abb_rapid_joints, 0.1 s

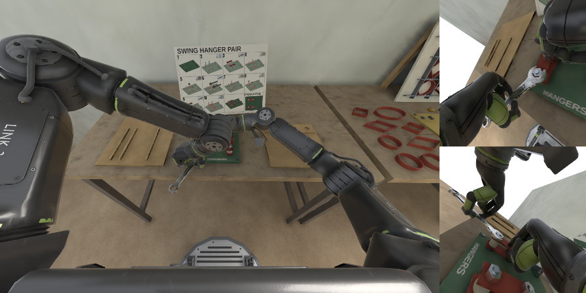R joints 54 27 -57 84 118 -50 -65, 491 44 43, 2 62 -79, 1 79 62, 0, tips 21 44 80, 17 51 125, 6 44 75, -10 40 66, -22 38 60. L joints 110 13 -115 115 91 -98 152, 375 94 30, -13 4 -99, -53 -85 4, 4, tips 19 -33 107, 19 -59 108, 7 -45 62, -10 -43 56, -22 -42 51. Torso joints 328. Base. Head 0 50. Camera 98 -1 463, 64 0 -77, 0 -100 0
T_ROB_R: MoveAbsJ [54.3,27.1,-56.8,83.7,118.3,-50.3,-64.6], vmax, fine, tool0;
T_ROB_R: g_MoveTo 0.0;
T_ROB_R: Set_thumb [20.8,43.8,80.3];
T_ROB_R: Set_index [16.7,50.8,125.3];
T_ROB_R: Set_middle [6.3,43.5,74.7];
T_ROB_R: Set_ring [-9.9,40.2,66.0];
T_ROB_R: Set_little [-22.3,38.3,60.0];
T_ROB_L: MoveAbsJ [109.8,12.8,-115.0,114.9,90.9,-98.5,152.1], vmax, fine, tool0;
T_ROB_L: g_MoveTo 4.1;
T_ROB_L: Set_thumb [18.9,-32.8,106.8];
T_ROB_L: Set_index [18.5,-58.5,107.7];
T_ROB_L: Set_middle [6.5,-45.2,62.3];
T_ROB_L: Set_ring [-9.8,-43.5,55.7];
T_ROB_L: Set_little [-21.8,-41.8,50.5];
Set_torso [328.4];
Set_base [0.0,0.0,0.0];
Set_head [0.0,49.9];

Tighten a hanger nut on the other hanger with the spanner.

T_ROB_R: MoveAbsJ [53.8,26.7,-57.3,83.0,117.8,-50.3,-65.1], vmax, fine, tool0;
T_ROB_R: Set_thumb [20.8,43.9,80.2];
T_ROB_R: Set_index [16.6,51.0,124.4];
T_ROB_R: Set_middle [6.2,43.0,75.1];
T_ROB_R: Set_ring [-10.0,40.2,65.8];
T_ROB_R: Set_little [-22.3,38.3,59.9];
T_ROB_L: MoveAbsJ [109.9,13.1,-115.1,114.9,90.6,-98.4,151.3], vmax, fine, tool0;
T_ROB_L: g_MoveTo 0.0;
T_ROB_L: Set_thumb [20.1,-55.7,91.8];
T_ROB_L: Set_index [23.4,-36.1,92.1];
T_ROB_L: Set_middle [6.6,-44.4,62.8];
T_ROB_L: Set_ring [-9.9,-43.2,56.2];
T_ROB_L: Set_little [-22.1,-41.8,50.5];
